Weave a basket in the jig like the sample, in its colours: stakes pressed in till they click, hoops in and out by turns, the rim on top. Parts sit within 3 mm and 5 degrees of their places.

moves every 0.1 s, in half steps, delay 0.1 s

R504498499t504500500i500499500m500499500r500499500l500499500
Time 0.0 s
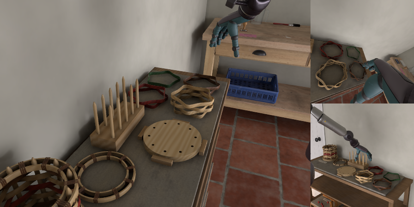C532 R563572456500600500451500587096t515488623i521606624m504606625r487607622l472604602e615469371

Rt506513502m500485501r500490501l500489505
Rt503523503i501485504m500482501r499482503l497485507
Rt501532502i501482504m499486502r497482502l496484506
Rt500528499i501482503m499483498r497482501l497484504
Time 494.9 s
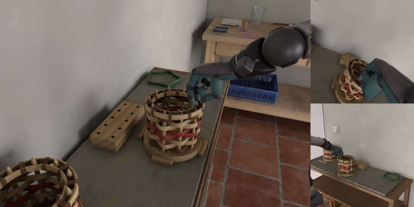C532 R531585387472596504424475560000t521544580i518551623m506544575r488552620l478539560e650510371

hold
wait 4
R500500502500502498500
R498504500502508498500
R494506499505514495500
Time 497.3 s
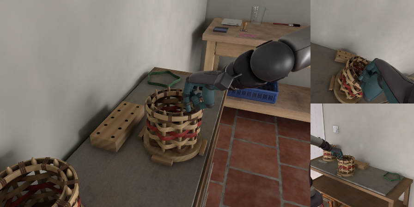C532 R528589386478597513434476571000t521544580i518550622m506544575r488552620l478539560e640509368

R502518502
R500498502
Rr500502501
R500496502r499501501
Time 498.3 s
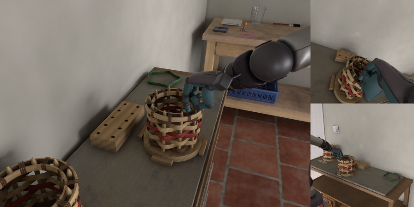C532 R528590386479597513434476571000t521544580i518551623m506544575r488553620l478539560e640509368

R504502499
R504504499
R504506499
R502508500r500499499
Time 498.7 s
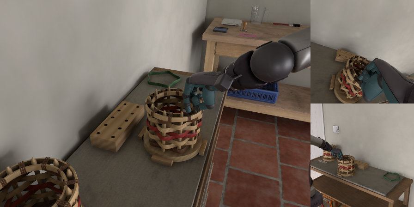C532 R528590386479597513434476571000t521544580i518551623m506544575r488553620l478539560e640509368

R502510502
R502512502r500499499
R502514502
R502516502r500501500
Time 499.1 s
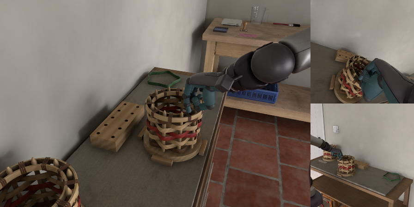C532 R528590386478597513434476571000t521544580i518551622m506544575r488552619l478539560e640509368

R502518502r500501501
hold
R502518502
Rr500501501
Rr500502502
hold
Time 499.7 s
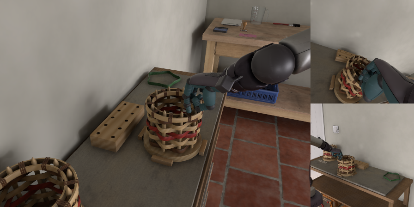C532 R529590386478597513434475571000t521544580i518550622m506544575r488552620l478539560e640509368

Rr500503502
hold
Rr499504503
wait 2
R502518502498498498500r499504502
R503518504498496498500
R504518503
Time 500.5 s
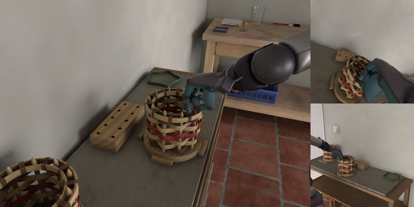C532 R529590386478597513434475570000t521544580i518551622m506544575r488553620l478539560e640509368

R505518505498496500500r499504501
R505518505498496498500
R505518505498494498500i500499500
R507518505500494498500r500502501
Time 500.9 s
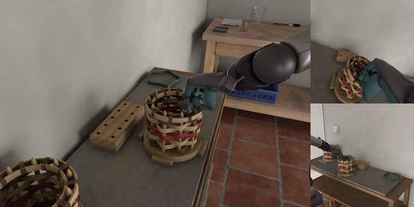C532 R529590386477597512432475569000t521544580i518551622m506544575r487554620l478539560e641509368

R507518507500494498500r501500501
Rr502498500
R507518507500496498500r502497500
Rr501497500
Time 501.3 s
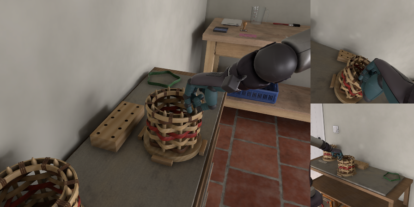C532 R529590387477596512429475566000t521544580i518550622m506544575r489553620l478539560e642509369

Rr499497500
Rr498497499
hold
Rr498498499
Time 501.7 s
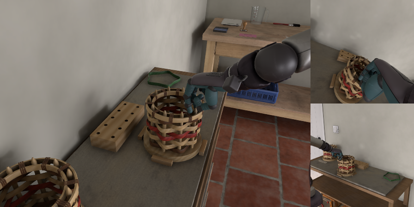C532 R529590387476596512429474565000t521544580i518550622m506544575r488551620l478539560e642509369

Rr499501500
Rr500504501
Rr502506502
Rr502507502
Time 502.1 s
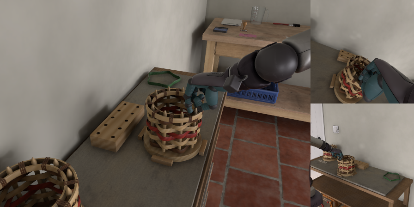C532 R529591387476596512429474565000t521544580i518550622m506544575r487553620l478539560e643509369

Rr503505502
Rr502502501
Rr500498500
Rr498496499
Rr498496499
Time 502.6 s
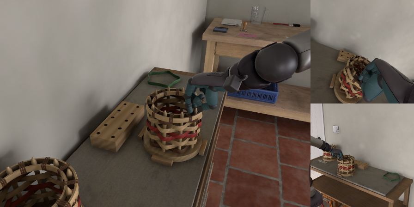C532 R529591387476596512429474566000t521544580i518550622m506544575r490556621l478539560e643509369

Rr498494498
Rr500491496
Rr501488494
Rr502487493
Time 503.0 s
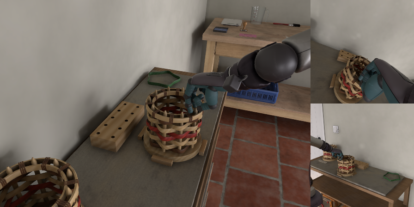C532 R529591387476596512429474565000t521544580i518549621m506544575r487555622l478539560e643509369

R506512501r503486492
R506502501500502498500r504486492
R508490499500502500500r503486492
R506478499
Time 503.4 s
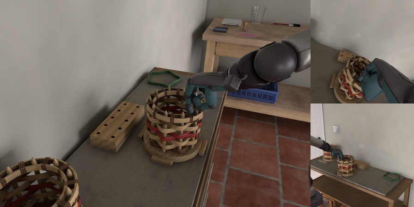C532 R529590387476596511429475565000t521544580i519548621m506544575r490549618l478539560e643509369

R504468499r500502501
R502460502r499510506
R502466502r499511506
R502478502
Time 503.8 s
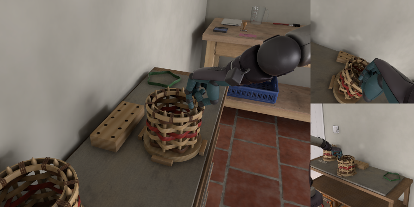C532 R530586387476596512429475566000t521544580i518550622m506544575r489545616l478539560e645509370

hold
hold
hold
hold
hold
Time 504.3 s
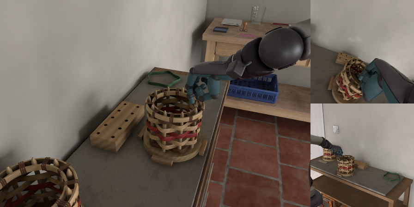C532 R530583387476596512429475566000t521544580i518550622m506544575r488552620l478539560e646509370

R500500502
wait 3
Rt500508505i501505502m500494496r501492494l502496500
Rt501514508i501508501r502486491
Rt501514508i501511502m500495495r502486491l502496501
Rt501513506i501517504r502488490
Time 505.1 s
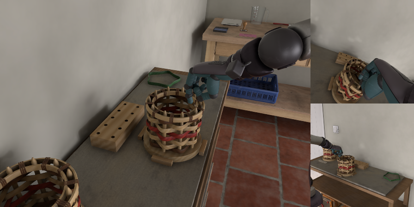C532 R530583387476596512429475566000t522551585i519554624m506539572r489544614l479536560e646509370

Rt502515501i501517503r503489489
Rt502515498i501518502r501490489
Rt503516494i501518501r501493491
Rt503514494i501518499r500496493
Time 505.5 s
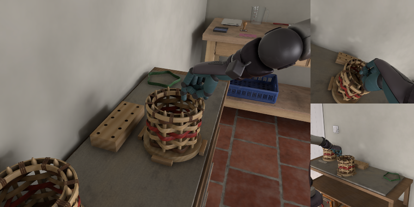C532 R530583387476596512429475566000t524568591i520575627m506538569r492528601l480534561e646509370

Rt502510496i501518498r500499494
Rt501507497i500517496r500500495
Rt500504499i500512497r500500495
Rt500503501i500509497r500500495
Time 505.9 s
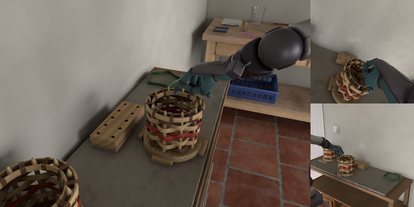C532 R530583387476596512429475566000t526579589i522602625m506538569r492525592l480534561e646509370

Ri500506498r500500495
Rt500501501r500500495
R501500490500504500500r500501495
R498498472502512498500r500501495
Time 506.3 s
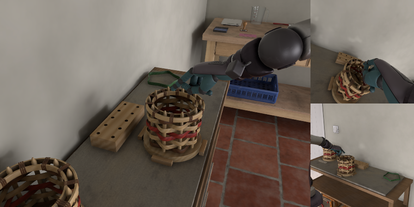C532 R530583387476596512429475566000t526582590i522612622m506537569r492525585l480534561e646509370

R495498448501522496500r500501495
R492498426503532494500r500501495
R490498411503538494500r500501495
R489498405503540494500r499502495
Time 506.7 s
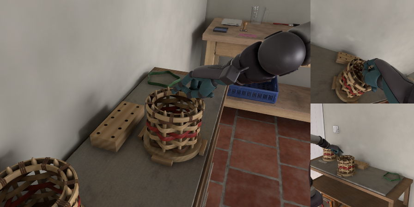C532 R529583378481597516438475575000t526582591i521612622m506537569r492527578l480534561e638509367

R490508411503538494500r499502496
R493526420503534494500r499502496
R497554444503526496500r500502496
R498582468r500503496
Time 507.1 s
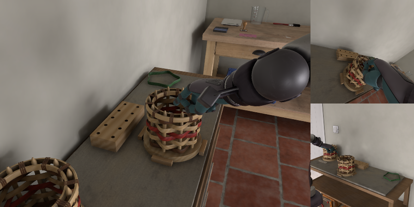C532 R527585364487597521453476585000t526582591i521612622m506537569r491529572l480534561e626510362

R501600490r500503496
R502610500r500503496
R503608504
R503596506
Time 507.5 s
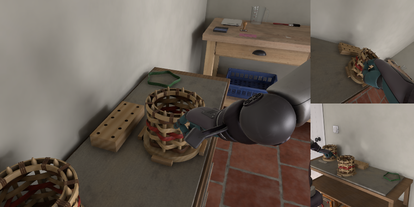C532 R526600360490597523459475588000t526582591i521612622m506537569r491533567l480534561e616513356

R503582510
R504568516
R505554520
R503540520
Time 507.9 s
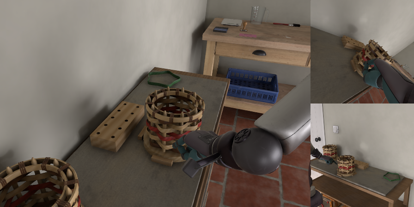C532 R527616362490597523459475588000t526582591i521612622m506537569r491533566l480534561e609516352

R502524514
hold
hold
hold
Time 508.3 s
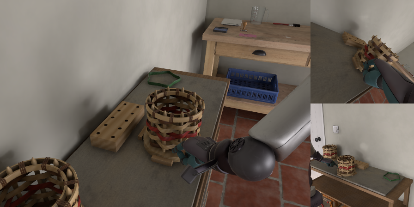C532 R527621364490597522459475588000t526582591i521612622m506537569r491533566l480534561e606517351

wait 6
R503500504
R501504508498500500500
R499506510
R498504512
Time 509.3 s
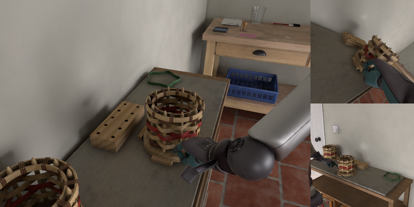C532 R527622365490597522459476588000t526582591i521612622m506537569r491533566l480534561e606517351

R498502512
R497502510
R497500506
R497500504
